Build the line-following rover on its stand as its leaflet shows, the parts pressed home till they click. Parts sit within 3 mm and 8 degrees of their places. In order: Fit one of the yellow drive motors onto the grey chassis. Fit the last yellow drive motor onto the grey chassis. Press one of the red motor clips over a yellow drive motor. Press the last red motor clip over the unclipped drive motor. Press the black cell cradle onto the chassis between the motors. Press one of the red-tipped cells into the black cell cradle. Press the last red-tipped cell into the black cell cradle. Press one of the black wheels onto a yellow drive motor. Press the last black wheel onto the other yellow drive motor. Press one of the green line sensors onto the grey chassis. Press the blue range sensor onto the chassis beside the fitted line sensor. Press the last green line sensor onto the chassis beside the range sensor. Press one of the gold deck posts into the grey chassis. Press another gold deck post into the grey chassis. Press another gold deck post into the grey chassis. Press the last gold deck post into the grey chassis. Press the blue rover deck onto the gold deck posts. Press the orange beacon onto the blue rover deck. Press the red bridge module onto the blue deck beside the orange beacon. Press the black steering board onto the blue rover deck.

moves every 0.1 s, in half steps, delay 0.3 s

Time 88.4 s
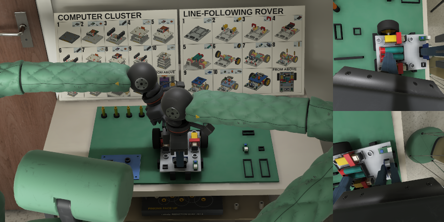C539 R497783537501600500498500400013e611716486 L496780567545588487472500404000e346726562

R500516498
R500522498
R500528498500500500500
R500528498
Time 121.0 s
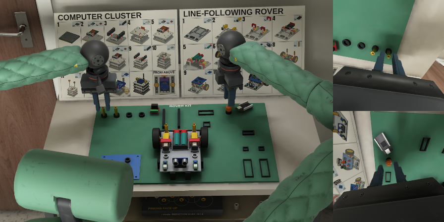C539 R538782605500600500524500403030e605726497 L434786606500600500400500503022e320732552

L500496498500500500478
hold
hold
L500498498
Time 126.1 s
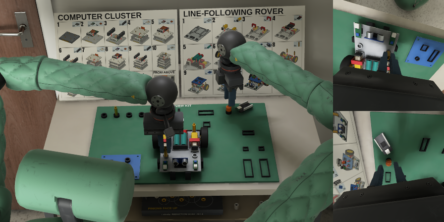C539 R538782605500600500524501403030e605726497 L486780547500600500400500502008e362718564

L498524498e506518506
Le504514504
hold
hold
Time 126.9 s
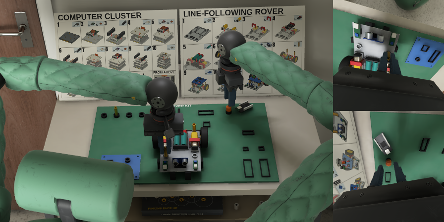C539 R538782605500600501524501403030e605726497 L486781547500600500400500502008e362718564

hold
L498492496
L498470498
L492448505
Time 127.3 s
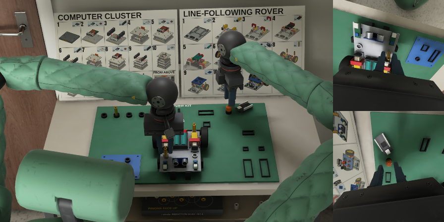C539 R538782605500600500524500403030e605726497 L486781547500600500400500502018e362717564

L469450539
L444466577500500500503
L428484600e431522489
L424492606e435524489
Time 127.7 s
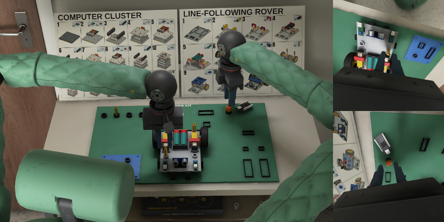C539 R538782605500600501524501403030e605726497 L485774548500600500400500502018e361715563

L426496604e439526489
L426498604e447528490
L426502604e451528490
L424508606e457530491
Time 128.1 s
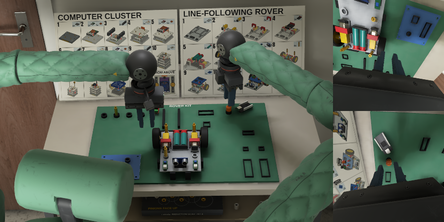C539 R538782605500600500524500403030e605726497 L471771569500600500400500502021e347717560

L426516604e467532495
L430524600e474530496
L446536576e484534501
L464542549e492536505
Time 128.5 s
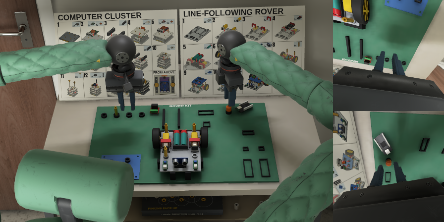C539 R538782605500600501524501403030e606726497 L455772591500600500400500502021e334722557

L482528523e505526508
Le511512507
hold
L502498496
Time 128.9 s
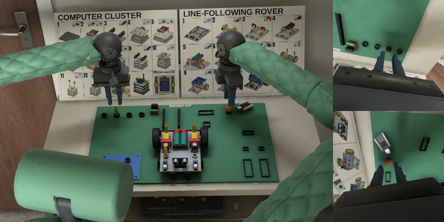C539 R538782605500600500524500403030e606726497 L444780606500600500400500501021e328727555

hold
L500498498
hold
hold
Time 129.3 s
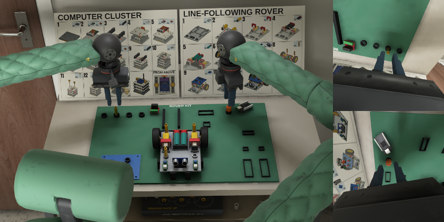C539 R538782605500600501524501403030e606726497 L444781606500600500400500502021e328728555

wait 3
L502508498
L502520498500502500500
L502528498
L500524498
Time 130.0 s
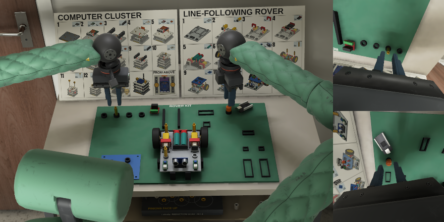C539 R538782605500600500524500403030e606726497 L444781606500600500400500502021e328728555

L500518498
L500510498
L500504498
hold
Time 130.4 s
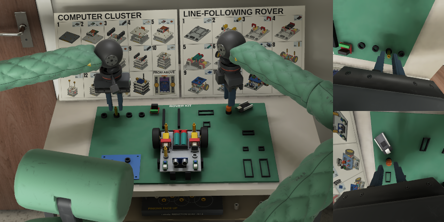C539 R538782605500600500524500403030e606726497 L445786606500600500400500502021e328731556

L498498498500500500479
hold
L500496498
hold
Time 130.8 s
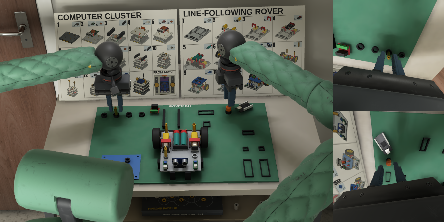C539 R538782605500600500524501403030e606726497 L445788606500600500400500502021e328731556

hold
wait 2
L500458498
L505422492e520466502
L533414463
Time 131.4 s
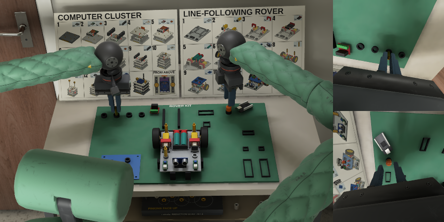C539 R538782605500600500524500403030e606726497 L445788606500600500400500502008e328731556

L565436433
L588454415
L595464408e578476524
L597474404e584478524
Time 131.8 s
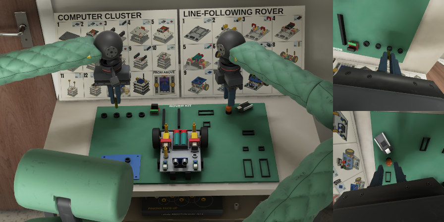C539 R538782605500600500524500403030e606726497 L446778605500600500400500502008e330725556

L595478402e586478521
L597482402e592482521
L597486404e596484519
L595494404e602492518
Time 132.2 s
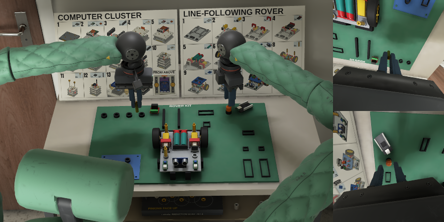C539 R538782605500600500524500403030e605726497 L464769588500600500400500502008e343719559

L593498407e601492514
L593508407e605494512
L589520411
L565538435
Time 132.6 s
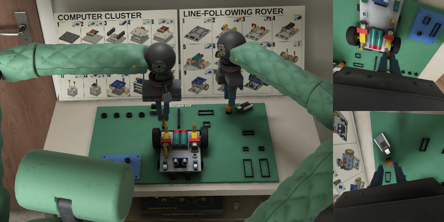C539 R538782605500600500524501403030e605726497 L485767568500600500400500502008e362713563

L535552461
L511538483
L500512496
L496496498500500500500
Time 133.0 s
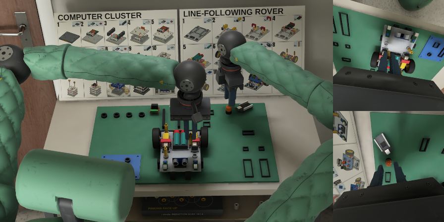C539 R539782605500600501524501403030e605726497 L505770550500600500400500503008e381712565

L498496498
hold
hold
hold
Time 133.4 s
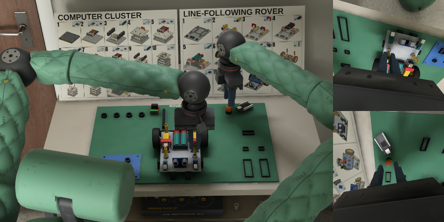C539 R538782605500600500524500403030e605726497 L508777547500600500400500502008e384715566

hold
hold
L496500498
L494506498
L496510498
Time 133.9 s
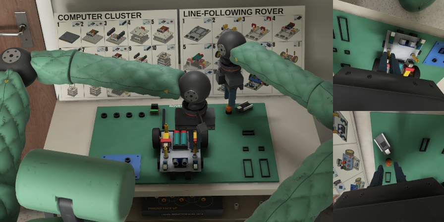C539 R538782605500600500524501403030e605726497 L508777547500600500400500502008e384715566

L498512498
L498510498
L498508498
L496506498500498500500
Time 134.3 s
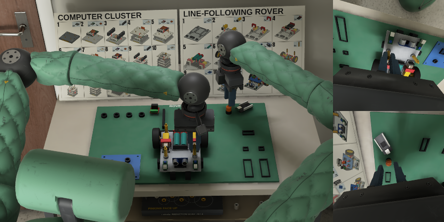C539 R538782605500600500524501403030e605726497 L508778547500600500400500502008e383715566

hold
L496498498500500500500
hold
L498500498
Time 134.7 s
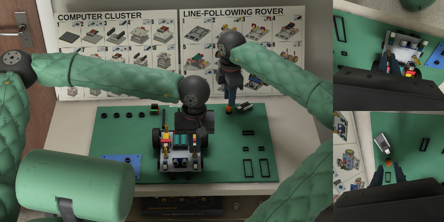C539 R538782605500600500524501403030e605726497 L508780547500600500400500502008e384717566

L498506498
L498512498
L498518498e504514504
L496522498
L496522498
hold
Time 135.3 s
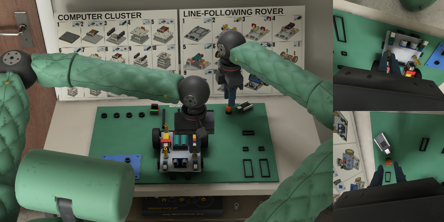C539 R538782605500600501524501403030e605726497 L508780547500600500400500502008e384717566

hold
hold
L496508498
L496498498500500500510
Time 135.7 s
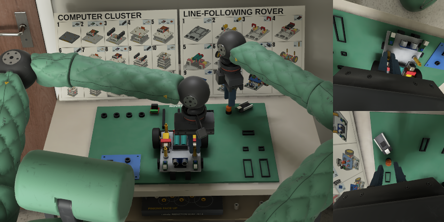C539 R538782605500600501524501403030e605726497 L508781547500600500400500502008e384716566

L496494498
hold
hold
L498492496
L500470496
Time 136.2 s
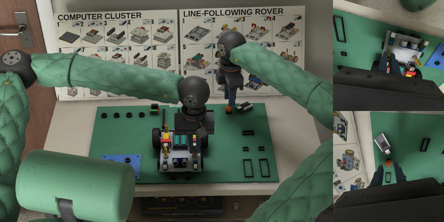C539 R539782606500600500524500403030e605726497 L508781547500600500400500502014e383717566

L492448499500494500500
L458444499500470500500
L418458498500442500540e423470486
L399474496500426500540e406472483
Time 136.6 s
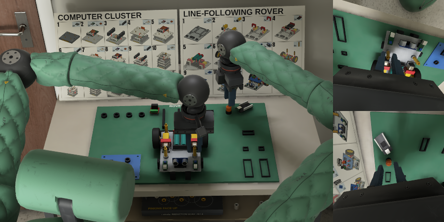C539 R538782605500600501524501403030e605726497 L508779547500600500400500502018e383715566

L403486495500420500540e410478481
L409496497500418500540e416486480
L413500497498420500523e418490478
L413504497498422500500e418492476
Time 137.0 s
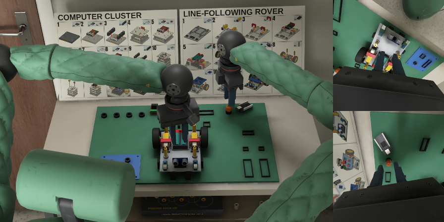C539 R538782605500600501524501403030e605726497 L494770546500600500406500467033e369708562

L408510497500418500500e414494473
L406520497500418500500
L409530497500422500500
L432546497498438500500
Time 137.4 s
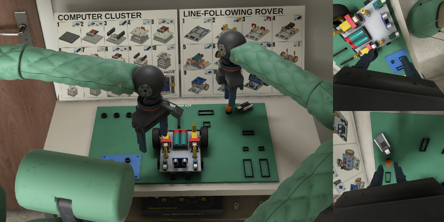C539 R539782605500600500524501403030e605726497 L476770546500600500439500421078e351703556

L460554499498458502500e474524498
L484538499500480502500
hold
hold
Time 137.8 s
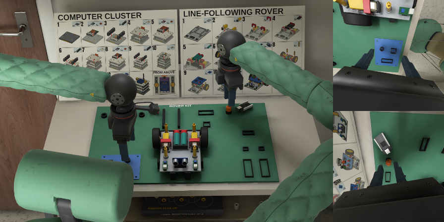C539 R538782605500600501524501403030e605726497 L458777545501600500489500401078e333705550

L500496496500500500500
hold
hold
hold
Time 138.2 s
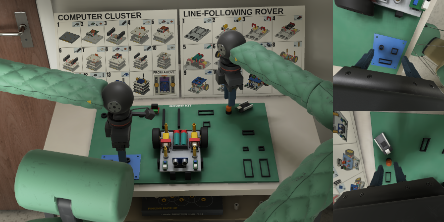C539 R538782605500600500524500403030e605726497 L456782545500600500498500400078e332706550

hold
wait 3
L498514500
L498534500
L498546500
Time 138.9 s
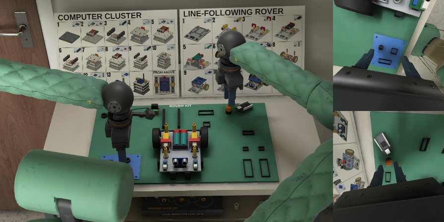C539 R538782605500600500524501403030e605726497 L456782545500600499498499400078e332706550

L500544500
L500530498
L498514498e508506505
L498504498e506502504
